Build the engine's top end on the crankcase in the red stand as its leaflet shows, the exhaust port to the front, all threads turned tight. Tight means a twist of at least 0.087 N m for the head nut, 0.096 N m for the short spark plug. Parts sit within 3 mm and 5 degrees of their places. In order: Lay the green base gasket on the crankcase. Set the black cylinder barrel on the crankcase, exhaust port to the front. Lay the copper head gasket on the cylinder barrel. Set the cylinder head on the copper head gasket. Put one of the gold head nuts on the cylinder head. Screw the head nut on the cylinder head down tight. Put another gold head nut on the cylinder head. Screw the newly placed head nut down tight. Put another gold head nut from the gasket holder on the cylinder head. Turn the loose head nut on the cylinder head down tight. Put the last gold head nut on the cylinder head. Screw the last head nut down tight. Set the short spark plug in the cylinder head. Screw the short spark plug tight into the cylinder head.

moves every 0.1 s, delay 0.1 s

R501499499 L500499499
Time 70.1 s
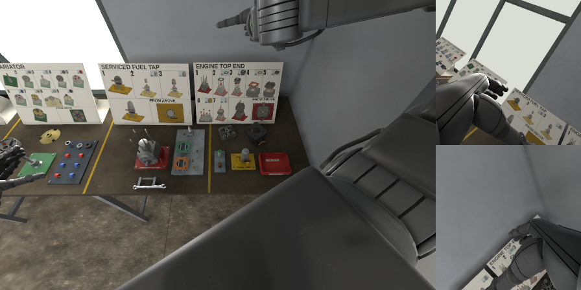C557 R510551371431540560571524566081t513490603i518589604m503590605r489590602l476588586e593512308 L388593296558522579577517439081t513510603i518411604m503411605r489410602l476412586e416614186 E469557

E510499
E535495
L501500499 E568490
E594486
E603485
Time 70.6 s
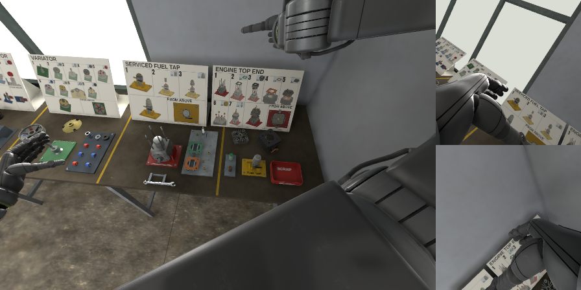C555 R539551365445540573583524550081t513490603i518589604m503590605r489590602l476588586e607513286 L404594318573522565562517424081t513510603i518411604m503411605r489410602l476412586e409614205 E482555

E590487
E559492
hold
hold
hold
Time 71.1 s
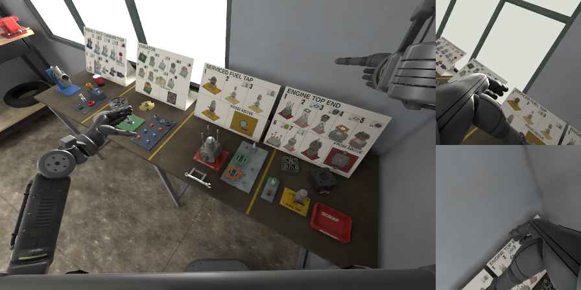C553 R579552346470540587595524521081t513490603i518589604m503590605r489590602l476588586e619513250 L436595343589522539535517408081t513510603i518411604m503411605r489410602l476412586e405615234 E500553

hold
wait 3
B503505494
B508514484
B514525472
B520535462
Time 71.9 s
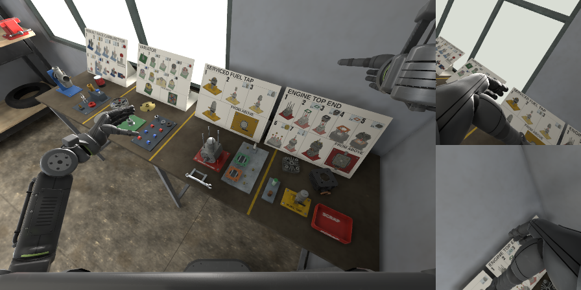C553 R579552346470539587595525521081t513490603i518589604m503590605r489590602l476588586e617513251 L436594343590523538535517408081t513510603i518411604m503411605r489410602l476412586e404615235 E500553

B525543452
B530550444
B533555438
B536558434
R500500500 B536559432
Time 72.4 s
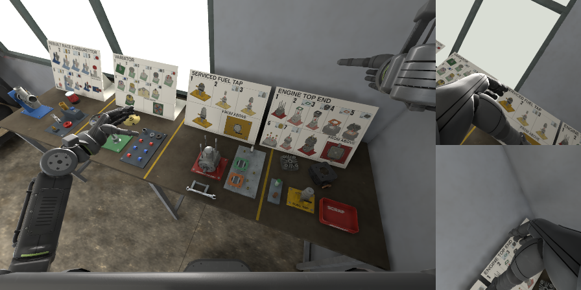C553 R579552346471540587595524521081t513490603i518589604m503590605r489590602l476588586e616513249 L436595343590522538535517408081t513510603i518411604m503411605r489410602l476412586e403615239 E500553

B536558433
B534556437
B532551442
B527545449
B522537458
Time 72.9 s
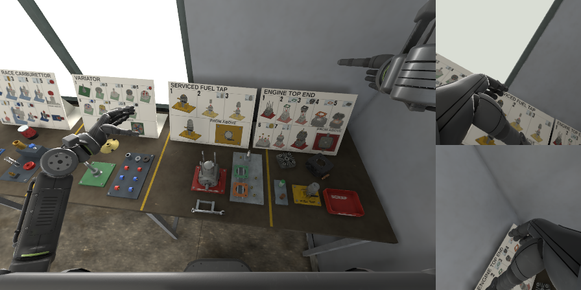C553 R579552345471540587595524521081t513490603i518589604m503590605r489590602l476588586e620513250 L436595343590522538535517408081t513510603i518411604m503411605r489410602l476412586e406615234 E500553

B516529468
B510518479
B504508491
hold
hold
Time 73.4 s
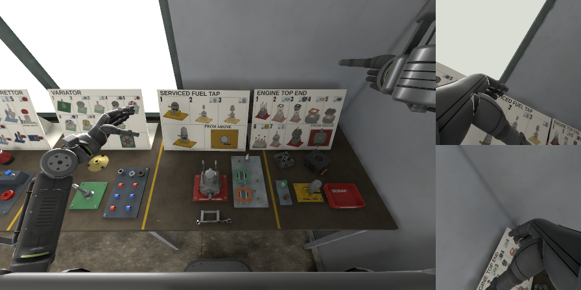C553 R580552345471540587595524521081t513490603i518589604m503590605r489590602l476588586e620514248 L437595343590522538535517408081t513510603i518411604m503411605r489410602l476412586e407615233 E500553

hold
hold
hold
hold
hold
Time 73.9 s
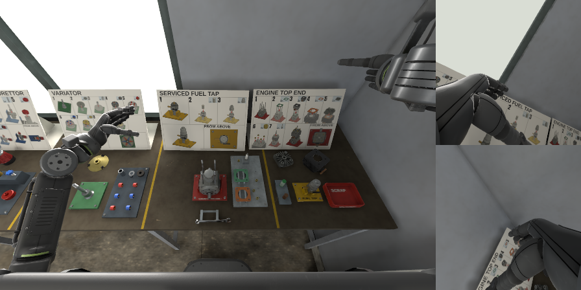C553 R579552345471540587595524521081t513490603i518589604m503590605r489590602l476588586e619513249 L436595343590522538535517408081t513510603i518411604m503411605r489410602l476412586e405615234 E500553

hold
hold
hold
hold
hold
R500504498e500505500 L500504499e500505500
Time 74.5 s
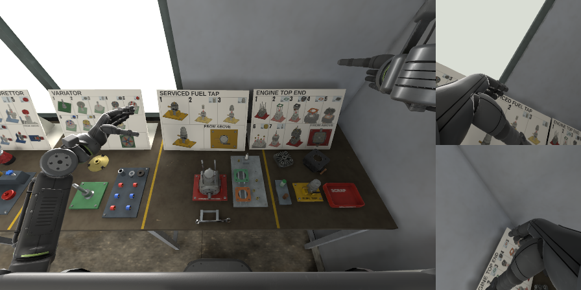C553 R579552345471540587595524521081t513490603i518589604m503590605r489590602l476588586e618513250 L436595343590522538535517408081t513510603i518411604m503411605r489410602l476412586e405615234 E500553

R500512498e500513500 L500512498e500513500
R500522498e500522501 L500522498e501522500
R500531499e500528502 L500531499e502528499
R500534499e500531503 L500535499e502530499
R500533499e500530502 L500533499e501530500
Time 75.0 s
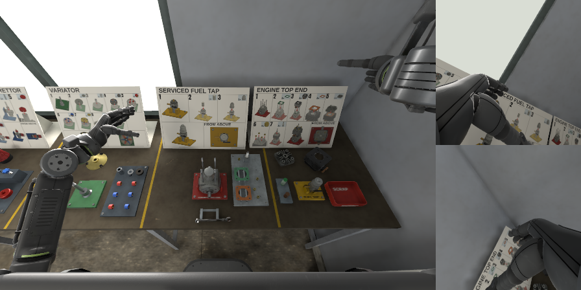C553 R579552345471540587595524521081t513490603i518589604m503590605r489590602l476588586e619514250 L436595343590522538535517408081t513510603i518411604m503411605r489410602l476412586e405615234 E500553

R500531499e500530501 L500530499e500530500
R500526498e499528499 L500525499e499529502
R500518498e499523498 L500518499e497524502
Le498515502
hold
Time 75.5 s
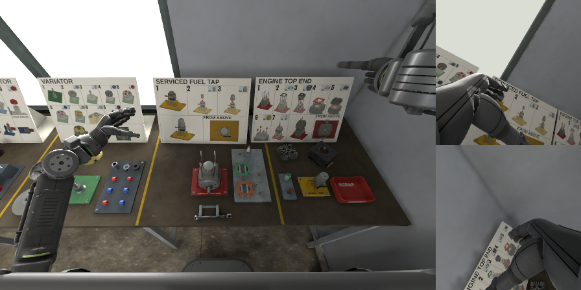C553 R579553345471540587595524521081t513490603i518589604m503590605r489590602l476588586e619514250 L436595343590522538535517408081t513510603i518411604m503411605r489410602l476412586e406615234 E500553

hold
hold
hold
Rm500499500
Ri498500500m500484499r500491501l500498501
Ri496500500m500463488r500464495l502480506
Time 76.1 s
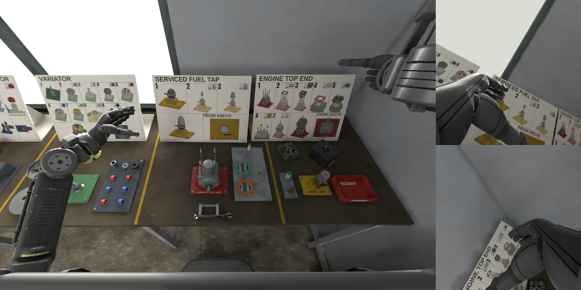C553 R579552345471540587595524521081t513490603i517589604m503585605r489588603l476587586e619513249 L436595343590522538535517408081t513510603i518411604m503411605r489410602l476412586e405615234 E500553

Ri496500500m501453468r502447473l505455497
Ri497500500m502465463r502457456l506449473
Rm501485474r502481463l503469461
Rl501490471
Rm500499495l501500489
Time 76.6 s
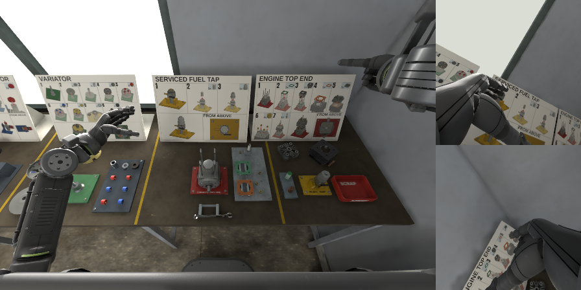C553 R579552345471540587595524521061t513489603i513589604m505537567r491533559l482533555e619513249 L436595343590522538535517408081t513510603i518411604m503411605r489410602l476412586e405615234 E500553

Rm500500496r500500496l501500495
R500500499500500501500r500501497
R500504497499500505500r500500498
R500510495497501512500e503505496
R499518491494502522500e506508491
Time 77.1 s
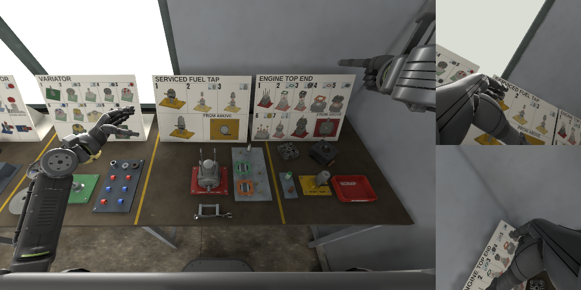C553 R579553345470539587594527521061t513489603i513589604m505537563r491534556l482533550e619514249 L436595343590522538535517408081t513510603i518411604m503411605r489410602l476412586e405615234 E500553

R497526488491503533500e508512487
R491531484489505545500e512519484
R483532482487506557500e514526482
R472529481487508569500e516533481
R462520483486510581500e516539482
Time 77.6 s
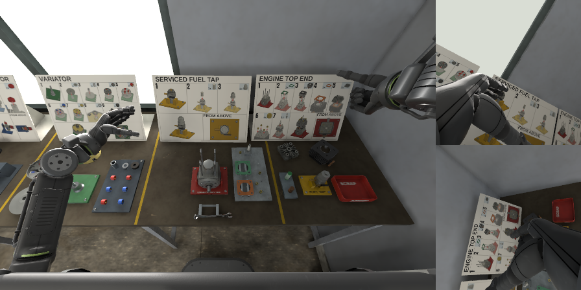C553 R575564340454528584562578508061t513489603i513589604m505537563r492533556l482533550e624522243 L436595343590522538535517408081t513510603i518411604m503411605r489410602l476412586e405615234 E500553

R453506486485512591500e516546485
R450490492484514601500e514550490
R452474500482517608500e512555498
R461463509478520613500e509559507
R474459519473522615500
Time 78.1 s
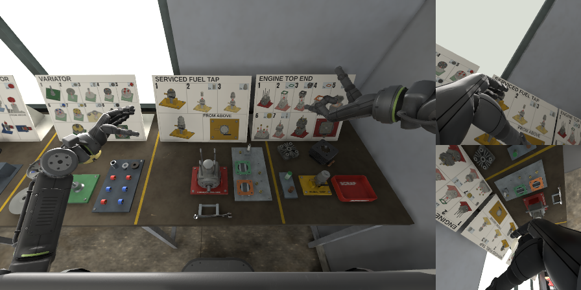C553 R559561337459490591453588489061t513489603i513589604m505537563r492533556l482533550e628535239 L436595343590522538535517408081t513510603i518411604m503411605r489410602l476412586e405615235 E500553

R486466528467523614500
R494481536461524610500e496556537
R496503540454525603500e491548545
R490527539448525593500e486538552
R481550533442525581500e482528556
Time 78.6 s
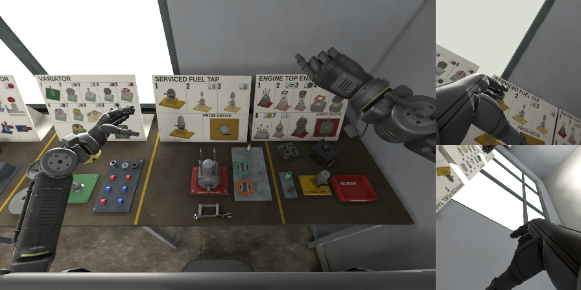C553 R556553349501510599409459505061t513489603i513589604m505537563r492533556l482533550e629557248 L436594343590522538535517408081t513510603i518411604m503411605r489410602l476412586e405615235 E500553

R471567521439524567500e479518557
R464578506437524553500e477509556
R461581490438523538500e475502554
R463578476441522525500e475494550 L499499498
R469570466446520513500e476488545
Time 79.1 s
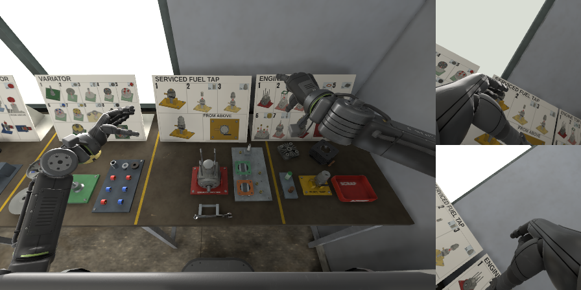C553 R545581354492578562472438573061t513489603i513589604m505537563r492533556l482533550e621565268 L436595343590522538535517408081t513510603i518411604m503411605r489410602l476412586e405615234 E500553

R477559460452518504500e477484540
R486547460459515498500e480482533
R493535463467513495500e483486526
R498524469475510493500e487486520
R500515478483507494500
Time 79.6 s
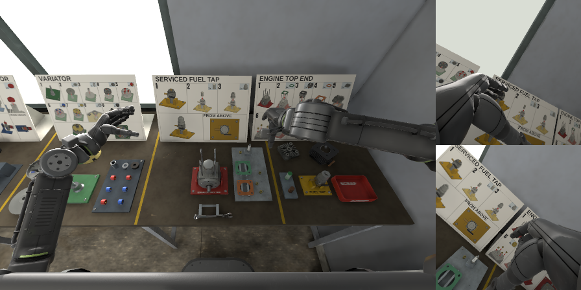C553 R538603337496600509495491600061t513489603i513589604m505537563r492533556l482533550e612559284 L436595343590522538535517408081t513510603i518411604m503411605r489410602l476412586e405615234 E500553

R501508487
R500503493
hold
hold
hold
